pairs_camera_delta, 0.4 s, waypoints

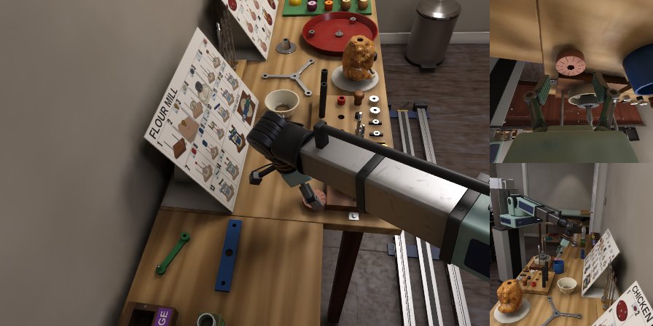R 162 64 874, 50 53 69, -10 -76 65, 74. Camera 779, -11 -64 -76

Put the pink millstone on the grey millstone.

position x=+4 y=+24 z=+28
